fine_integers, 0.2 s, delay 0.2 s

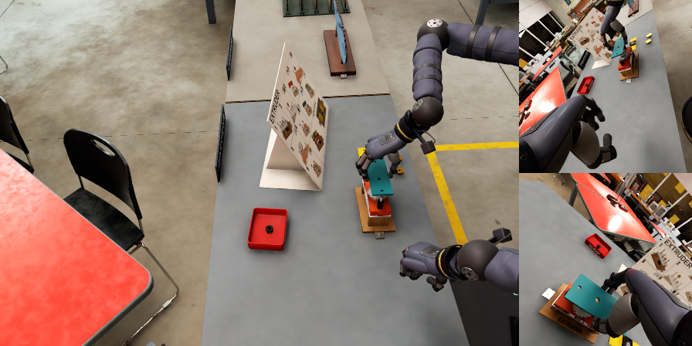R 480 2 979, 0 -1 -100, 97 25 0, 49, tips 15 13 124, 24 77 125, 6 77 125, -10 42 56, -22 42 51. L 361 326 1000, 0 0 -100, -76 65 0, 13, tips 17 -27 106, 17 -68 108, 7 -43 74, -10 -40 66, -21 -39 59. Base. Camera 487 973 1923, 23 -68 -70, -96 -25 -7
47955,249,97918,19158,24852,-79,4859,1530,1337,12438,2368,7698,12522,631,7693,12522,-1001,4198,5617,-2175,4159,5115,36092,32583,100014,-13082,28517,-19,1328,1746,-2712,10590,1714,-6753,10783,660,-4326,7442,-986,-3991,6604,-2134,-3874,5929,0,0,0

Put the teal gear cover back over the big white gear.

47809,788,97523,19189,24897,22,3418,1646,3504,12057,2269,6568,12333,596,6606,12234,-1056,4242,5567,-2121,4116,5104,36105,32460,99939,-13091,28553,13,1327,1803,-2697,10650,1769,-6769,10763,660,-4330,7456,-990,-4002,6584,-2111,-3864,5922,-9,1,2
